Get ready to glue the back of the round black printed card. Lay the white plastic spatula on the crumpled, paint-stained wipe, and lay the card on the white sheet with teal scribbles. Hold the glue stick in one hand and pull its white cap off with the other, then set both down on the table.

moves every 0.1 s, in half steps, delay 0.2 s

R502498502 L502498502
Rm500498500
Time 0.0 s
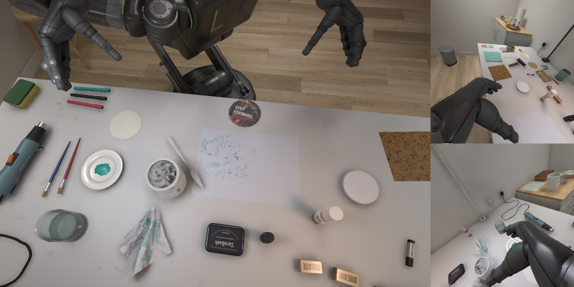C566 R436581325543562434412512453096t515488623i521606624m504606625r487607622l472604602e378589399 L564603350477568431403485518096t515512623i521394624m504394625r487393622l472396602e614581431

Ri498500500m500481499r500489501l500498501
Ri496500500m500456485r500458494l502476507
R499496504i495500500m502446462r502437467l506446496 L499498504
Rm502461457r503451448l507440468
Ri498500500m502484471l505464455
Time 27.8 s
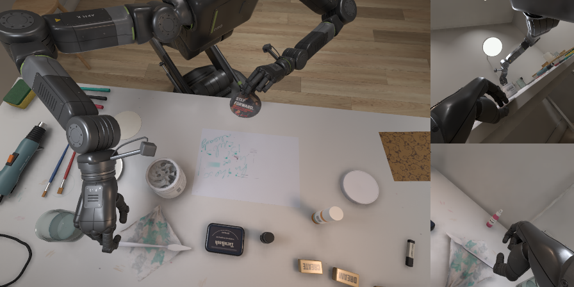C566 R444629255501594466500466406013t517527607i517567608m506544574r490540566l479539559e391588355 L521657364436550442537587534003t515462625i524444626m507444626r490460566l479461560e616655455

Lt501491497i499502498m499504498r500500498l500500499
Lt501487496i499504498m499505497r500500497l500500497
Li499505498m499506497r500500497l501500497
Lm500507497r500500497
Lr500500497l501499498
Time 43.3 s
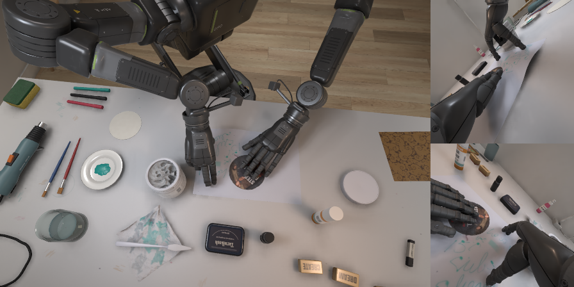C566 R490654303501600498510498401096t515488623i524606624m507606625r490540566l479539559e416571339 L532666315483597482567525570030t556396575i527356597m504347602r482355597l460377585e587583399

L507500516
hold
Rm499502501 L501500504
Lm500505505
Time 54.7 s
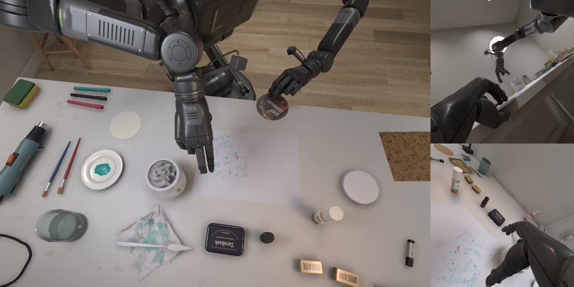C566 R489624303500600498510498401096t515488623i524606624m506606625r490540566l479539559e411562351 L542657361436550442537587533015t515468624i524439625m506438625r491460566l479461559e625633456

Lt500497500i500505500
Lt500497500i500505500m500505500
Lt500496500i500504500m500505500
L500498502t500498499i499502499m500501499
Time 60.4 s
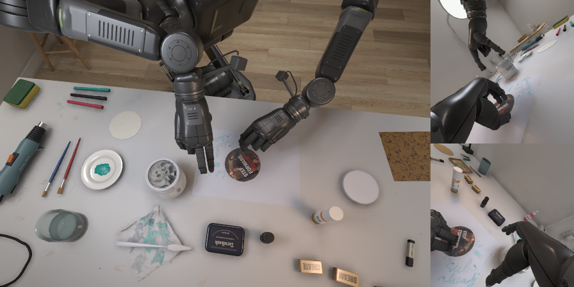C566 R489624303500600498510498401096t515488623i524606624m506606625r490540566l479539559e411562351 L520649317457586473573550546026t515474624i524433625m506433625r490460566l478461559e591586401

L517416528
L514424521
L511444517
L506470509
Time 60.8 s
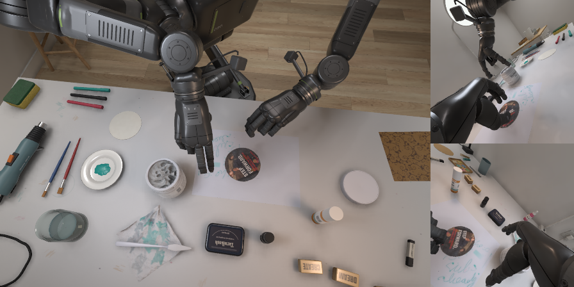C566 R489624303501600498510498401096t515488623i524606624m506606625r490540566l479539559e411562351 L523634321457586473573550546026t515474624i524433625m506433625r490460566l478461560e593575408

L503488505
hold
hold
R502494502503498496500t500505501i500495501m500495500 L500496500502496498500t500506500i500494500m500493500
R502492500506496493500t500511501i500489501m500489500 L501494496504490499500t500511500i500488500m500488500
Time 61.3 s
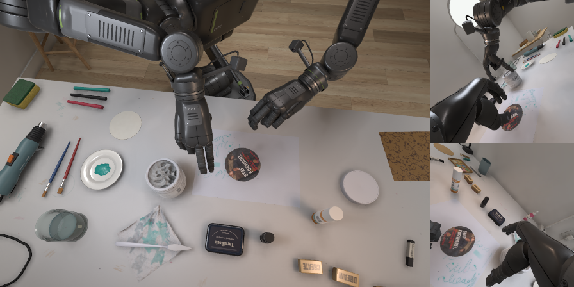C566 R489624303500600498510498401096t515488623i524606624m506606625r490540566l479539559e411562351 L524631322457586473573550546026t515474624i524433625m506433625r490460566l478461560e592572409

R503488496510494484500t500512501i500487501m500488500 L502492490506480499500t500511500m500489500
R505486495513492478500t500513500i500489500m500488500 L503492484508472500500
R508484493518492473500t500512500i500489500m500488500 L503490478512466501500
R508482491521490470500t500513500i500490500m500488500 L503488476513462499500
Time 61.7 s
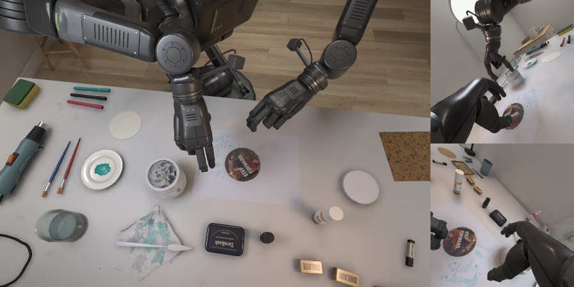C566 R490623302507600503513502401079t515500624i523593626m506594625r490540566l479539559e407567350 L525630321460587473569548554048t515484624i524422625m506422625r490460566l478461560e591569410

R508480489521490468500t500506500i500490500m500489500 L503486474513460499500
R510480490521490468500t500504500i500496500m500495500 L503486474513460499500
R510480490521490470500t500503500i500496500m500496500 L505486475512460501500
R510480490518492471500t500504500m500498500 L507488475510460500500
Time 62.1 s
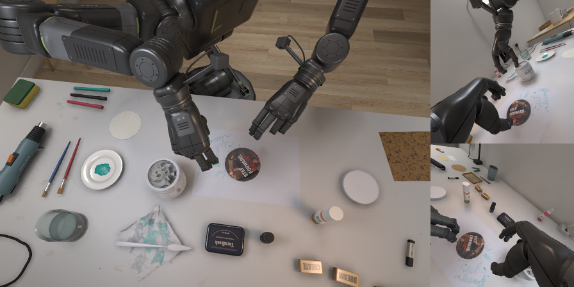C566 R492620301526595517521512403053t515512624i523580626m506580626r490540566l479539559e401578348 L525629316467590471554543573050t515486624i524421625m506421625r490460566l478461560e583563410

R512478490518492471500t500502500 L509490475508460502500
R512478490516494473500t500506499i500496499m500496499r500501498l500501498 L511490476504458503500
R512480490516496475500t500501500i500500499m500500499r500500501l500500501 L514490474501458504500
R512480490511498478500i500501500m500501500r500500501 L515490477499458506500e490506490
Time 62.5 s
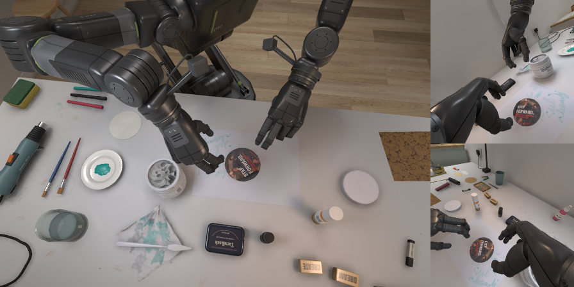C566 R495617299540587529528519406047t515515624i523577626m506577626r490540566l479539559e399583346 L527627311474592470535538586050t515486624i524421625m506421625r490460566l478461560e576558410

R512480492508500483500 L515490477497458505500e507520485
R512478492505502487500 L515494477497458505500e525534481
R511478494502504490500 L519494477496460507500e530544476
R509480494499504494500 L523496478494460511500e536552475
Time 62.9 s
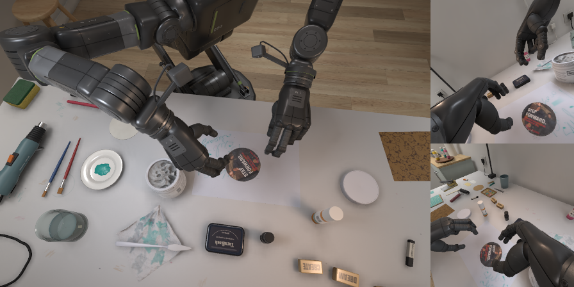C566 R498612297552576538533522408046t515517624i523577625m506577625r490540566l478539560e399587345 L530626305480591463505539592050t515486624i524421625m506421625r490460566l478461560e576560408

R509482496495506497500 L525498479489460514500e540562474
R509480496492508500500 L527496479487462516500e534564473
R509482496489510504500 L528498481487462516500e521554476
R509480496486512507500 L528500481487464516500e514554474
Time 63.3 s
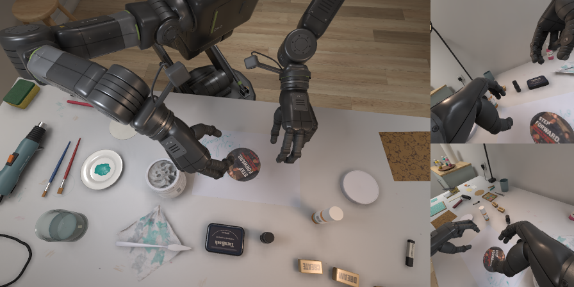C566 R500609295557575535531520407046t515517624i523577625m506577625r490540566l478539560e400585345 L534625300484588454478542588050t515486624i524421625m506421625r490460566l478461560e583570404

R509480498481514512500 L528500481484466517500
R506482499478516516500 L532502482483468521500
R506484499476516517500 L534502485482470525500
R506486499478514516500 L535504487484472527500
